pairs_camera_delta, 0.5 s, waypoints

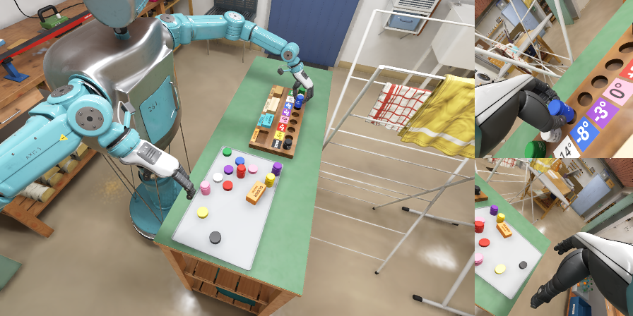R -164 63 569, -5 63 78, 95 27 -17, 96, tips 15 -12 123, 21 106 124, 4 106 125. L 307 -292 1167, -5 63 78, -87 -41 27, 27, tips 16 -25 124, 24 -68 125, 6 -67 125. Base. Camera 797, 4 -63 -78

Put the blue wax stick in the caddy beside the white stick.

R: position x=+0 y=+0 z=+0 | L: position x=+1 y=+4 z=+6 rotation rx=+0.4 ry=+0.6 rz=+0.0 grip=-15 thumb thumb_x=+0 thumb_y=-17 thumb_z=-5 index index_x=-2 index_y=+11 index_z=-3 middle middle_x=+1 middle_y=+8 middle_z=-3 | base forward=+0 left=+0 turn_left=+0.0
